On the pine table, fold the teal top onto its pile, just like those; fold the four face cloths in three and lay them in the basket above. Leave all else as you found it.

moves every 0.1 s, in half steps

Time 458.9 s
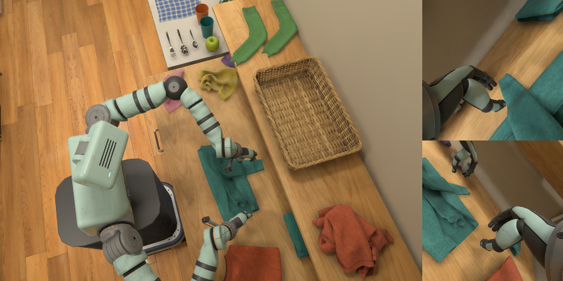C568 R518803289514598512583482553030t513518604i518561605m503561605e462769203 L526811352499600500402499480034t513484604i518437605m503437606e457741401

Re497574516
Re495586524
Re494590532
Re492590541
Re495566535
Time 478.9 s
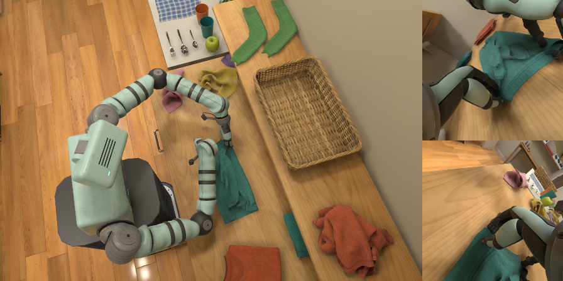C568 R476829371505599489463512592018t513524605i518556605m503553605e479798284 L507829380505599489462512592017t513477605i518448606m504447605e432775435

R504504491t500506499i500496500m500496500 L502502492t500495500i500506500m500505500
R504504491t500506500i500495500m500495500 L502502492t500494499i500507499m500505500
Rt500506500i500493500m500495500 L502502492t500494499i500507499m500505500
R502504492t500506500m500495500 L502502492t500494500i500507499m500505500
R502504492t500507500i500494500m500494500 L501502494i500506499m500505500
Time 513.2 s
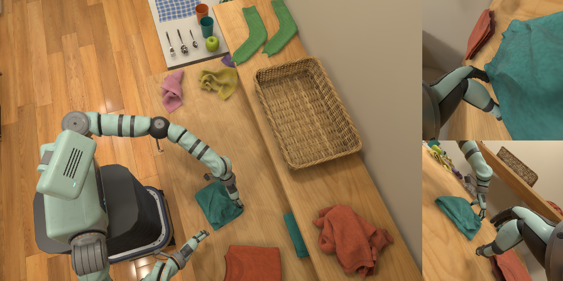C568 R477808271538587532565450557060t513503605i518575606m503575606e394818207 L514829318519598508460500592080t512510603i518412605m503411606e438770374

Li501498499 B496500500
B496500500
B497500500
B497500500
Li500497499 B497500500
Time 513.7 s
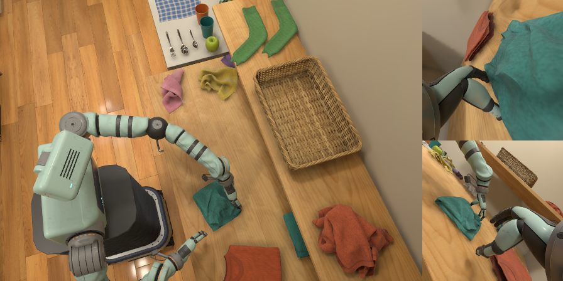C568 R475808270538587532565450557060t513503605i518575606m503575606e392818207 L512829317519598508460500592080t512510603i518413605m503411606e436770374

B498500500
Li500496499 B498500500
Li500499500
hold
B499500500
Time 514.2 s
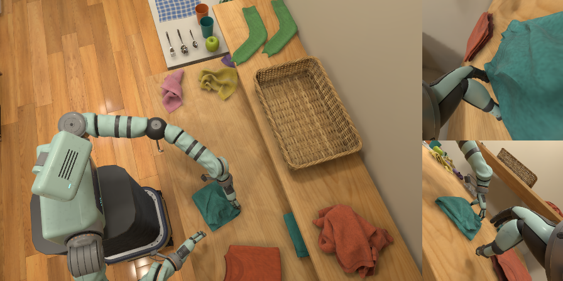C568 R474808270538587533565450557060t513503605i518575606m503575606e391818206 L511829317519598508460500592080t512510603i518411604m503411606e435770373

hold
hold
B499500500
B497500500
B496500500
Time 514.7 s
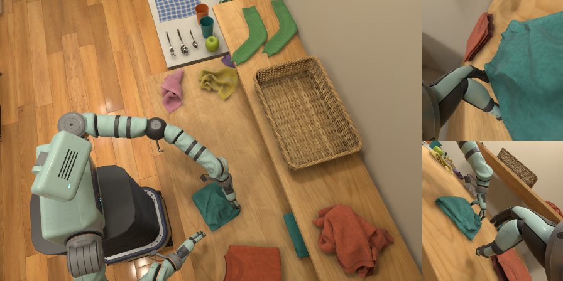C568 R474808270538587532565450557060t513503605i518575606m503575606e390818206 L511830317519598508460500592080t512510603i518412604m503411606e434770373

B496500500
B495500499
B493500499
B492500500
B492500500
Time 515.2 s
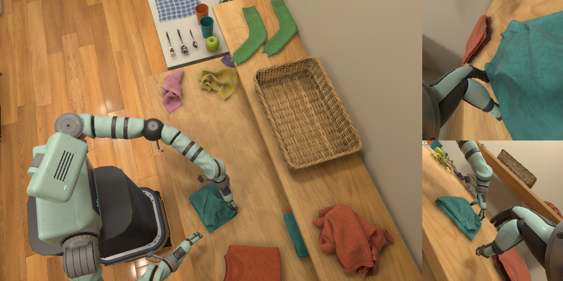C568 R470808269538587532565450557060t513503605i518575606m503575606e387818205 L507830316519598508460500592080t512510603i518412605m503411606e431770372

B492500500
B491500500
B491500500
B490500500
B490500500
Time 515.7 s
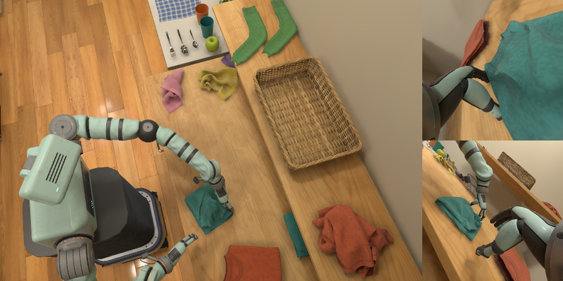C568 R466808268538587532565450557060t513503605i518575606m503575606e382818204 L503829315519598508460500592080t512510603i518412605m503411606e427770371

B489500500
B489500500
B490500500
B490500500
B489500500
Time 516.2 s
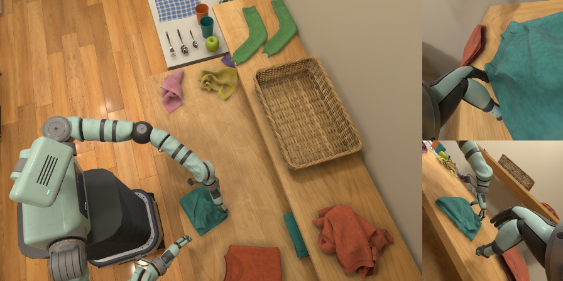C568 R460808266538587532565450557060t513503605i518575606m503575606e377818202 L497829313519598508460500592080t512510603i518412605m503411606e421770369

B490500500
B491500500
B491500500
B491500500
B492500500
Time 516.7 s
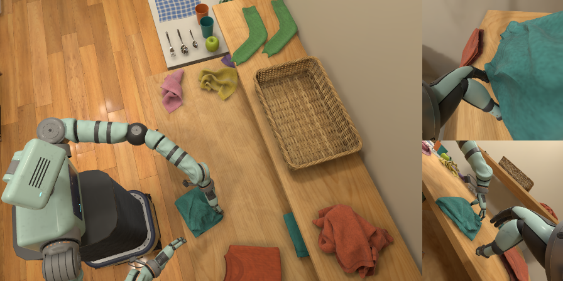C568 R455808264538587532565450557060t513503605i518575606m503575606e372818201 L492830311519598508460500592080t512510603i518412605m503411606e416770368

B493500500
B494500500
B494500500
B495500500
B496500500
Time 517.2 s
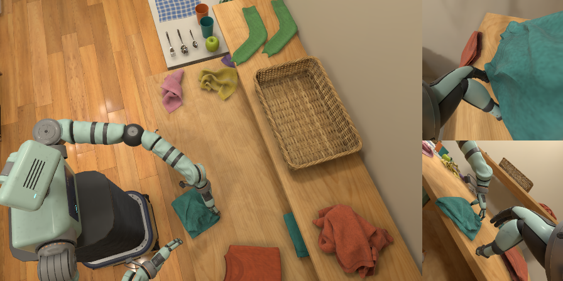C568 R452808264538587532565450557060t513503605i518575606m503575606e368818200 L489829310519598508460500592080t512510603i518412605m503411606e413770367

hold
B499500500
hold
B498500500
B495500500
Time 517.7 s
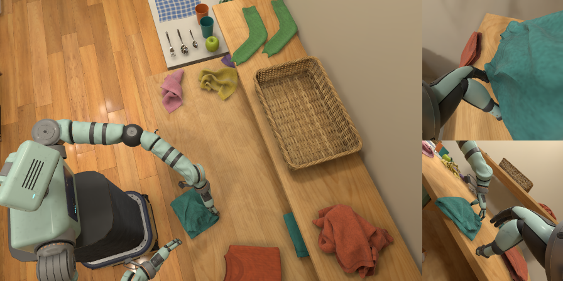C568 R451808263538587532565450557060t513503605i518575606m503575606e368818200 L488830310519598508460500592080t512510603i518412605m503411606e412770367

B493500500
B493500500
B494500500
hold
hold
